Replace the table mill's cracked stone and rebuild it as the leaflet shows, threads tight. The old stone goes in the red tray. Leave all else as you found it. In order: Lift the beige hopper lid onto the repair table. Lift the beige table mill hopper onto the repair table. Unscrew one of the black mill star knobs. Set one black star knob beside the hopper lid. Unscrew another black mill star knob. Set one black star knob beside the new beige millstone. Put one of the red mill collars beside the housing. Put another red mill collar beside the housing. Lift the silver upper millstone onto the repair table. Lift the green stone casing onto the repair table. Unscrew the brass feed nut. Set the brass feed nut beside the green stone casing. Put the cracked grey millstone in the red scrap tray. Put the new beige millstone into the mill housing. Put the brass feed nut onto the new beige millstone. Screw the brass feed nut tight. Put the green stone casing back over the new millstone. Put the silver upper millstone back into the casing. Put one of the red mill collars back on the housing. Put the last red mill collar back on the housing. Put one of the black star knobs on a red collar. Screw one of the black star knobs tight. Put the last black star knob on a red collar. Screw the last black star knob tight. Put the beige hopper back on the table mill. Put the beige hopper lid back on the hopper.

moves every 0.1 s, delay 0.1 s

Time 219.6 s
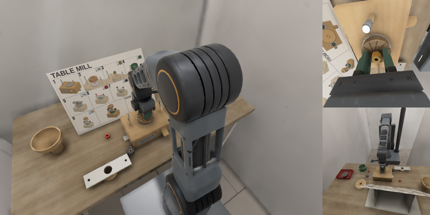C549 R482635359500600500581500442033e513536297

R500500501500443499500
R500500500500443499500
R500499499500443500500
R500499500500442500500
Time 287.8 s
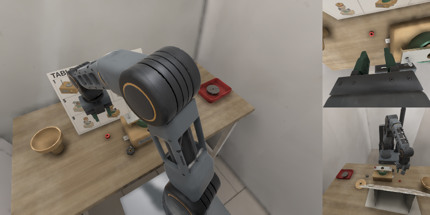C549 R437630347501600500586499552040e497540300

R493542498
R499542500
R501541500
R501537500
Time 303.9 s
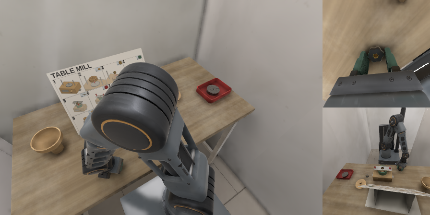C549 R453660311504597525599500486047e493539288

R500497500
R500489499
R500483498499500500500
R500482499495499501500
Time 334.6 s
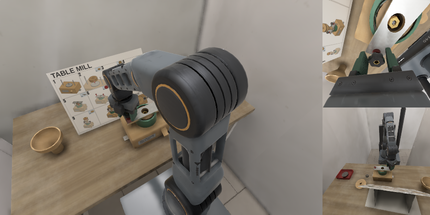C549 R466626350500600500599500487046e512535291

R500500500500442499500
R500500500500442500500
R500500500500443500500
R500500500500443500500
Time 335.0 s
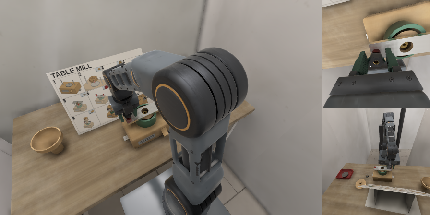C549 R466626349500600500573500568046e512535291

R500500500500443500500
R500500500500443500500
R500499500500443499500
R500500500500442499500
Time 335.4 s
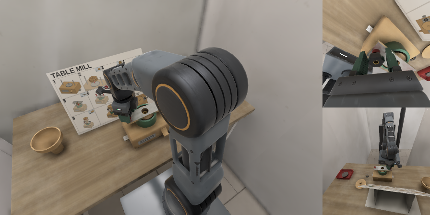C549 R466625349500600500496500600046e512535292

R500500500500442500500
R500500500500443500500
R500500500500443500500
R500500500500442500500
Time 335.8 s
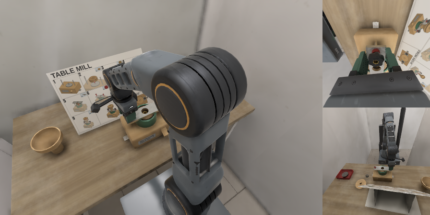C549 R466625349500600499420500560046e512535292

R500500500500443500500
R500500500500443500500
R500500500500444500500
R500500500501462500500
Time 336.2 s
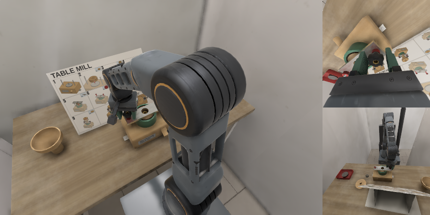C549 R466626349500600499402500479046e512535292

R500500500501485500500
hold
hold
R501500500500501500460
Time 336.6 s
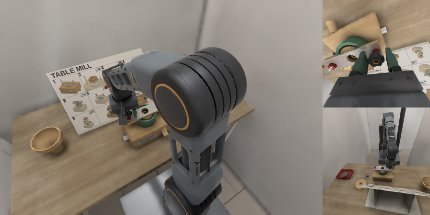C549 R466626349500600500406500466046e512535292

R501500500500501500460
R500500500500500500460
hold
hold
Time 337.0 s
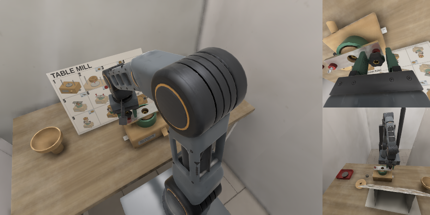C549 R466626349500600500406500466038e512535292

R500500500500500500463
hold
hold
R500500500500502500500
R500500500499520500500
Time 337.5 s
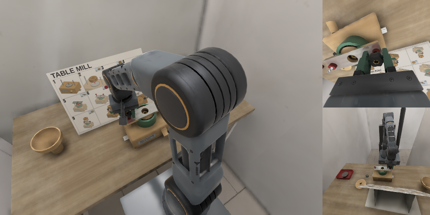C549 R466626349500600500406500466032e512535292

R500500500499543500500
R500500500500555501500
R499500500500557501500
R499500500500557501500
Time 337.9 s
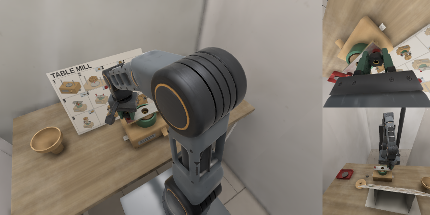C549 R466626349501600500404501530032e512535292

R499500500500557501500
R499500500500558501500
R499500501500558501500
R499500501501557501500
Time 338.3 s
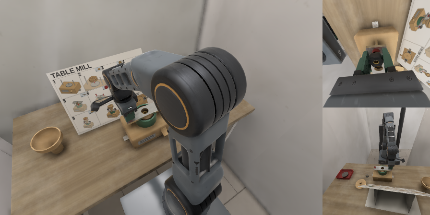C549 R466626349501600499461501592032e512535292

R499500501501557501500
R499500501501558501500
R499500501501558501500
R499500501501557501500
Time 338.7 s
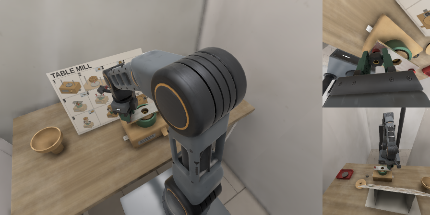C549 R466626349500600499555501584032e512535292

R499500502501557501500
R499500502501557501500
R499500502502557500500
R499500502502558500500
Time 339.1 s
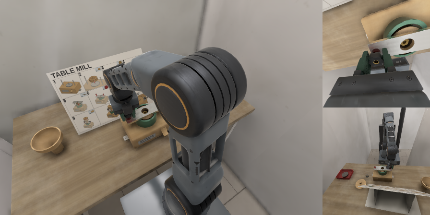C549 R466626349500600499597500523032e512535292

R499500502501558500500
R500500502501558500500
R500500502501557500500
R500500502501557500500
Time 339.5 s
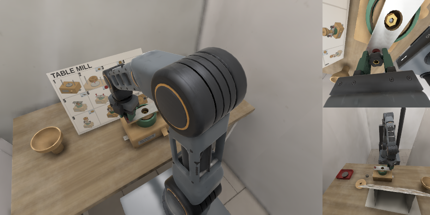C549 R466626349500600500580500440032e512535292

R500500502501558500500
R500500501501558500500
R500500501500556500500
R500500501500538500500
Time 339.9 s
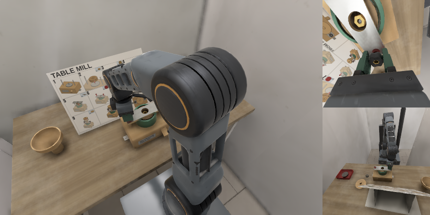C549 R466626349500600500505500400032e512535292

hold
hold
R500500501500500499500
hold
hold
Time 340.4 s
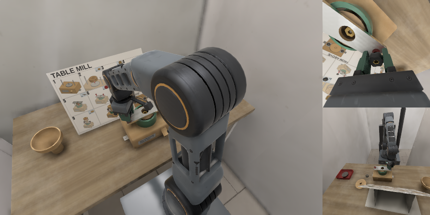C549 R466626349500600500482500402032e512535292

R500500501500500500514
hold
hold
hold
R501500500500498499500
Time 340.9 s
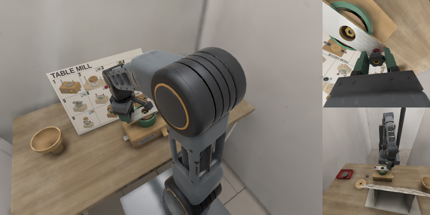C549 R466626350500600500482500402046e512535292

R500500500500480499500
R500500500500457500500
R500500500500445500500
R500499500500443500500
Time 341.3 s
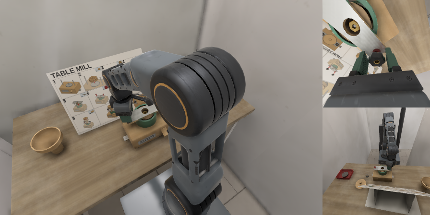C549 R466626350501600500524500403046e512535292

R500500500500443500500
R500500500500443500500
R500500500500442500500
R500500500500442500500
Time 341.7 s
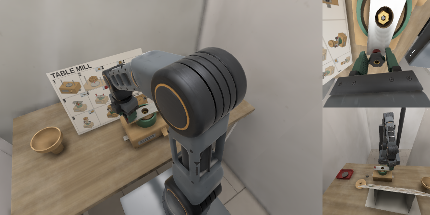C549 R466626350500600500590500456046e512535292

R500500500500443500500
R500500500500443500500
R500500500501443499500
R500500500501443499500
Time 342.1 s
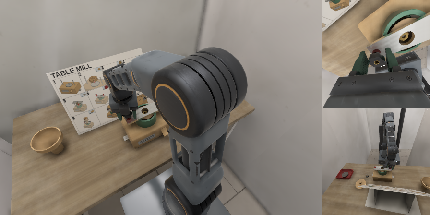C549 R466626350500600501587500550046e512535292

R500499500500442500500
R500500500500443500500
R500500500500443500500
R500500500500442499500
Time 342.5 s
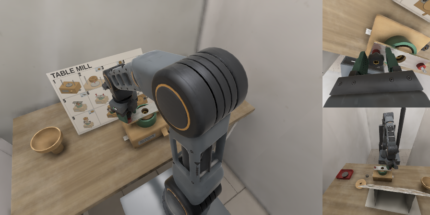C549 R466626349499600500528500596046e512535292

R500500500500442499500
R500500500500443500500
R500500500500443500500
R500500500500443500500
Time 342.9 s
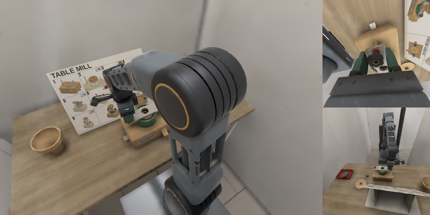C549 R466626350499600499444500583046e512535292

R500500500500443500500
R501500500500443500500
R501500500501442499500
R500500500501444499500
